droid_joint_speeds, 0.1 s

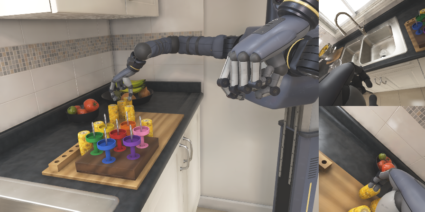R joints 95 55 -93 107 -124 85 -97, 579 -288 142, 0 0 -100, 87 -49 0, 51, tips 15 14 124, 24 80 125, 6 80 125, -10 40 66, -21 39 60. L joints 115 89 -81 108 94 -86 11, 440 440 307, 0 0 -100, -99 17 0, 6, tips 17 -32 106, 18 -63 108, 7 -43 74, -10 -40 66, -22 -39 60. Torso joints 731. Base. Camera 684 791 437, -23 -92 -31, -96 26 -6

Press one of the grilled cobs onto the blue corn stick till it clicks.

[-0.10, 0.50, 0.00, -0.10, -0.02, -0.38, -0.46, 0.46, 0.000, 0.000, 0.000, 0.000, 0.000, 0.000, 0.000, 0.000, 0.000, 0.000, 0.000, 0.000, 0.000, 0.000, 0.000, 0.00, 0.00, 0.00, 0.00, 0.00, 0.00, 0.00, 0.93, 0.000, 0.000, 0.000, 0.000, 0.000, 0.000, 0.000, 0.000, 0.000, 0.000, 0.000, 0.000, 0.000, 0.000, 0.000, 0.000, 0.000, 0.000, 0.00]
